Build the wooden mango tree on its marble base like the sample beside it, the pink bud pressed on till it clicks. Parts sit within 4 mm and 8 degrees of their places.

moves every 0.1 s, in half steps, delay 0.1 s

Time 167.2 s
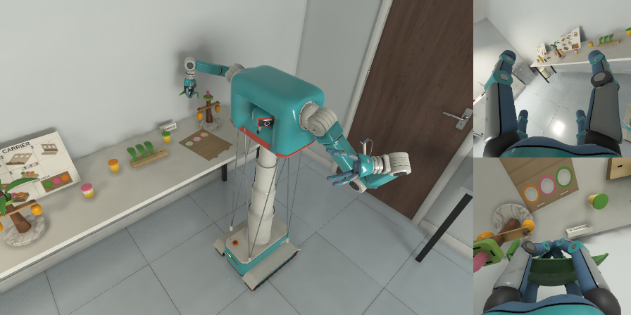C539 R429715682492599494403493524000t500494622i507500622m500506622r493500622e506677685 L583658437401513508505479598126t500573623i573500623m500427623r427500623e636708476

R547512548499478502500
R519538519500492500500
R501532503
R498510499
hold
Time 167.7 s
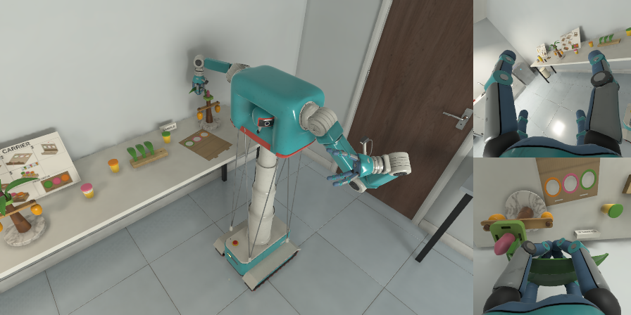C539 R437719691492599493401492510000t500494622i507500622m500506622r493500622e512678683 L583658437401513508505479598126t500573623i573500623m500427623r427500623e636708476

hold
R501504503502500501500t500507497i492500496m499490495r510500495
R501512503t500506497i493500497m499492496r509500496
R501514503t500505497i494500497m499492496r508500496
R501514503502500501500t500505497i494500497m499493496r507500496
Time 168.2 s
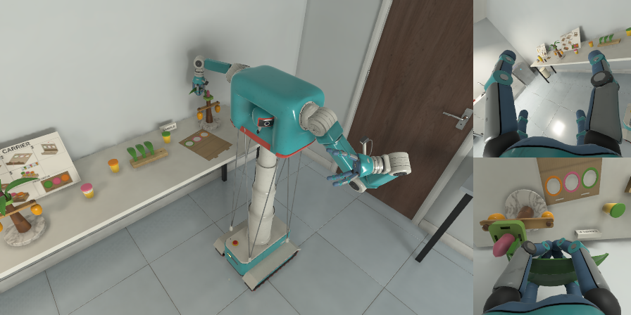C539 R438721692491599494401492510000t500493622i508500622m500506622r493500623e513679683 L583658437401513508505479598126t500573623i573500623m500427623r427500623e636708476

R501516503i495500497m499493497
R500518500m499494497
R500516500t500504498m499494497
R500514500i495500498m499494497r507500497
R500512500m499494497
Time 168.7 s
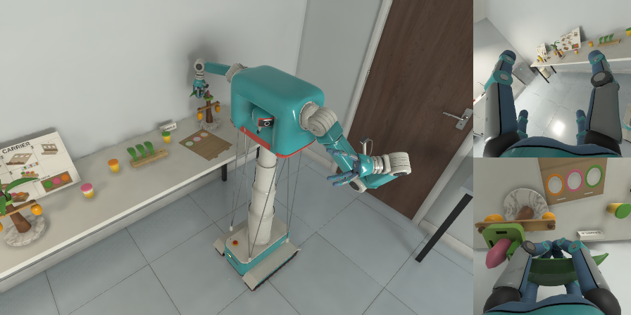C539 R438725692491599494401492510000t500493622i508500622m500507623r493500622e514681682 L583658437401513508505479598126t500573623i573500623m500427623r427500623e636708476

R500512500i496500498m499494497
Rm499494497
Rm499494497
Rm499494497
hold
